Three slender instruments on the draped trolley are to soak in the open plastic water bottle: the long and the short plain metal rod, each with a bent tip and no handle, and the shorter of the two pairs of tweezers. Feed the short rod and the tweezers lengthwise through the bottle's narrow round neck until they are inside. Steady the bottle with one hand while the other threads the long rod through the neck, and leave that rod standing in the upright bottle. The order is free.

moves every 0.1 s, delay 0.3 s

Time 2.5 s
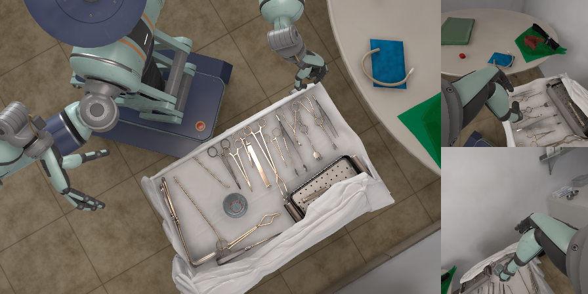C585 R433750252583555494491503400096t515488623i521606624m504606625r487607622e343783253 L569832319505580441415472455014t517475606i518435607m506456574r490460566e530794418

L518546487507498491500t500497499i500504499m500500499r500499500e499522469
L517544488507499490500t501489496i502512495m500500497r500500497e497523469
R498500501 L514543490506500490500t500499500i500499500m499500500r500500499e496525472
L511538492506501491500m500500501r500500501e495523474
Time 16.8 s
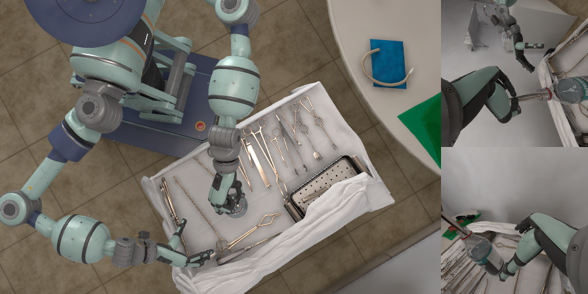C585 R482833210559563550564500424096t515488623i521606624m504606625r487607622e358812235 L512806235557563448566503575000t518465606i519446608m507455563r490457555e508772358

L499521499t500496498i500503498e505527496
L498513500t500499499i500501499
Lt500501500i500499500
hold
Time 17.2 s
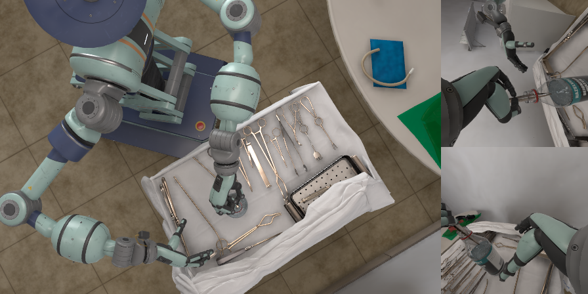C585 R482834210559563550564500424096t515488623i521606624m504606625r487607622e358812235 L512816233557563448566503575000t518465606i519446608m507455563r490457555e510781356

Lt500501500i500499500
Lt500503500i500495500m500501503r500501503
Lt500506501i499492500m500500506r500503506
Lt499508500i498490500m500500506r500502507
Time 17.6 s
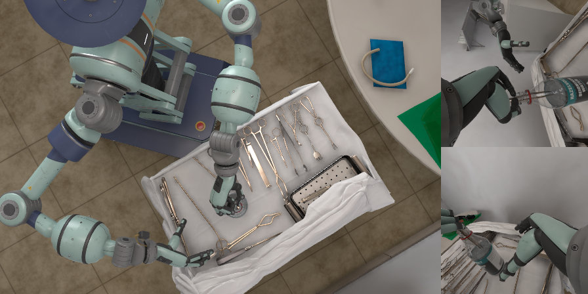C585 R482834210559563550564500424096t515488623i521606624m504606625r487607622e358812235 L512818233557563448566503575000t518466606i519445608m507455563r490457555e510782356

Lt499507500i498492500m500500506r500501506
Lt499503500m500501505r500500504
Lt500499500r500500503
Lt500499500m500500502
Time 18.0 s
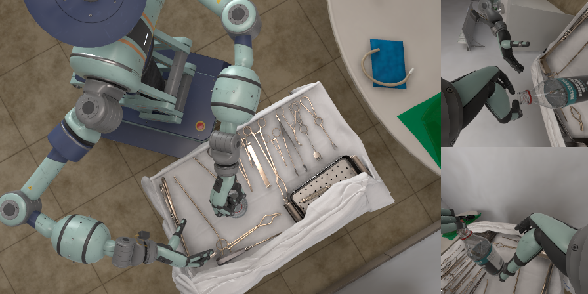C585 R482834210559563550564500424096t515488623i521606624m504606625r487607622e358812235 L512818233557563448566503575014t518474607i517434608m507456570r490459563e510782356

hold
hold
Rm500499500
Ri498500500m500485500r500492501
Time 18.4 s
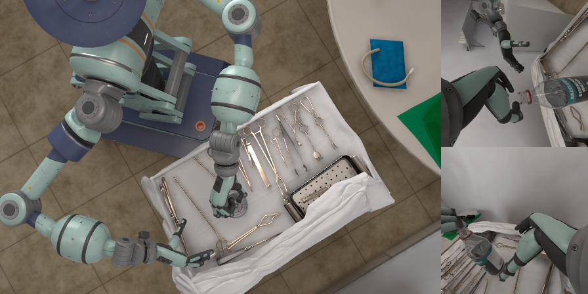C585 R482834210559563550564500424096t515488623i521606624m504606625r487607622e358812235 L512818233557563448566503575014t517474607i517433608m507457574r490459566e510782356

Ri496500500m500453485r500462496
Ri495500500m501446465r502438471
Rm502461454r502449450
Ri498500500m502484466r503475455
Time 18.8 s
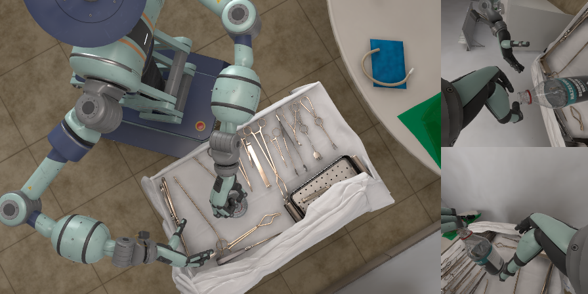C585 R482834210559563550564500424091t515488623i519606624m504583623r487591623e358812235 L512818233557563448566503575015t517474607i517433608m507456574r490459566e510782356

Rr501496475
hold
Rr500501496
R498501508t500503501i500497501m500500499 L498499506500500502500
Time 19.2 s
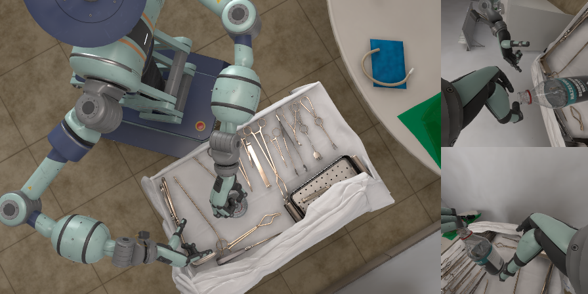C585 R482834210559563550564500424072t515488623i515605624m506544576r490539570e358812235 L512818233557563448566503575015t517474607i517433608m507456574r490459566e510782356

R498505521499499500500t500507502i500493502 L498497513499501505500
R499509530497496500500t500509501i500490501 L501496517498501510500t500503500i500497500
R500509532494490500500t500511500i500490500 L505497515497501515500t499506500i499493500
R500509529491485500500t500509499i500490497 L508500511497500518500t498509501i499491500
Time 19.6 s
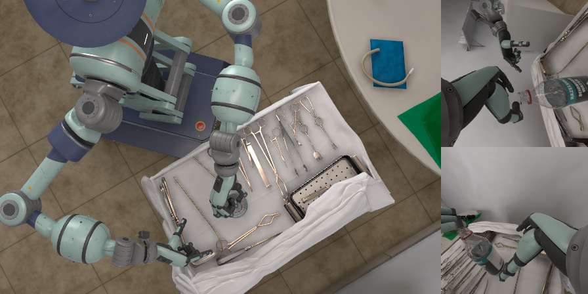C585 R482834212559563550565500424069t515489624i515604624m506544574r490540566e357811236 L512818234556565448566504575015t517474607i517433608m507456574r490459566e511782358

R500510526490483500500t500509495i500491492e512503489 L509503509497500519500t498510504i498490503
R500509524489483500500t500510488i500491487e514504488 L509503509497500520500t498511509i498490509e509530509
R499508523489483500500t500511484i500491486 L508503510497499520500t499510513i499489513e508524509
R499508523490483500500t501509487i501491490e517499485 L508503510497498519500t500510512i500493512e507520508
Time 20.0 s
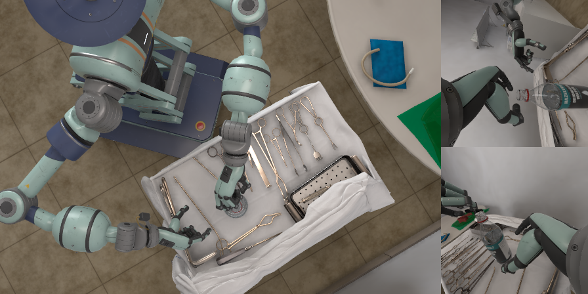C585 R482839226549569552578492437046t515504623i515587622m506544574r490540566e356812236 L515818240538574444563524574029t516484608i516423609m507456574r490459566e517789365

R500509522490483500500t500508493i501491496 L508503509497498519500t502509508i501493507e505523507
R500511521490483500500t501509497i501490499e518503484 L508506508498498520500t501510503i500490503e505526506
R500506519489483500500t501510499i501490500 L508502507497497519500t501511501i500488501e503523504
R499510520489483500500t501509500i500495500 L507506509498496519500t500510500i500489499e502528505
